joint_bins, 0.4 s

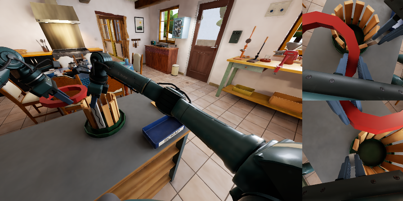R joints 83 -4 -55 52 -105 92 -31, 570 89 210, 5 40 -91, 99 -14 0, 12. L joints 80 31 -49 67 -98 99 -36, 604 189 234, 16 -40 -90, -92 -38 0, 26. Torso joints 404. Base. Camera 113 -31 490, 78 -29 -56, -35 -94 0

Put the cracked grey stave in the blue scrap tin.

130 147 124 181 128 147 152 19 128 128 128 128 128 128 128 0 128 128 128 128
